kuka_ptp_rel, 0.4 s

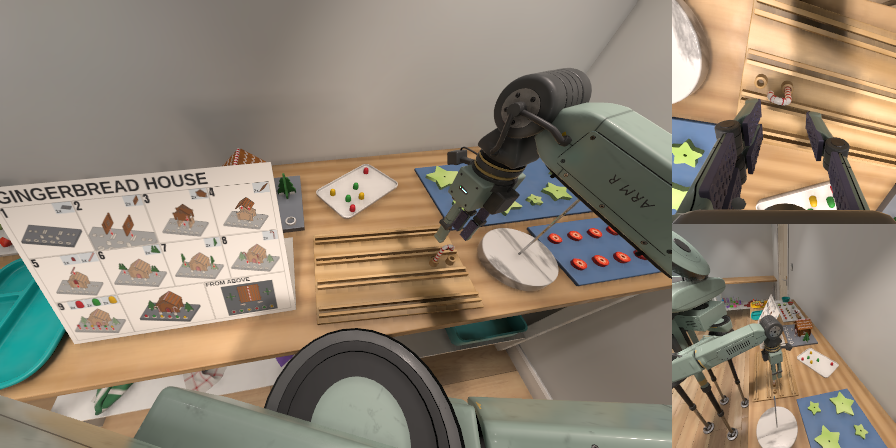R joints 88 104 -67 120 -64 100 5, 566 -150 976, 0 3 -100, -54 84 3, 42. Torso joints 617. Base. Head 13 50. Camera 231 17 1342, 63 14 -77, 22 -98 0

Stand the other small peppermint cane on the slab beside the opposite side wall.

PTP_REL {A1 0.26, A2 -0.42, A3 -0.11, A4 -0.11, A5 -0.31, A6 0.15, A7 -1.04}
